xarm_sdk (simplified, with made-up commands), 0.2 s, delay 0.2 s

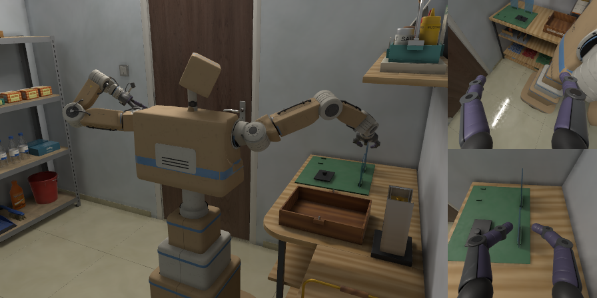R 559 -632 1009, 77 3 -63, 4 -100 -1, 32, tips 0 -25 146, 0 24 146. L 167 366 1157, 36 -72 -60, -86 -50 7, 126, tips 0 75 146, 0 -74 147. Base. Camera -1180 -773 1554, 84 44 -33, 46 -89 -1
right.set_servo_cartesian([558.9, -631.5, 1008.7, -179.5, -50.8, 1.9])
right.set_gripper_position(217)
right.move_thumb(0.0, -24.6, 145.6)
right.move_index(0.0, 24.2, 146.4)
left.set_servo_cartesian([167.2, 365.6, 1156.6, 173.1, -53.1, -54.4])
left.set_gripper_position(850)
left.move_thumb(0.0, 74.6, 146.0)
left.move_index(0.0, -74.1, 146.5)
base.move(0.0, 0.0, 0.0)

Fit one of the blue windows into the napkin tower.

right.set_servo_cartesian([592.7, -621.5, 984.4, -179.6, -51.4, 1.9])
right.set_gripper_position(216)
right.move_thumb(0.0, -24.1, 145.6)
right.move_index(0.0, 23.7, 146.4)
left.set_servo_cartesian([167.1, 365.3, 1156.7, 173.1, -53.1, -54.5])
base.move(-0.3, -0.2, 0.0)
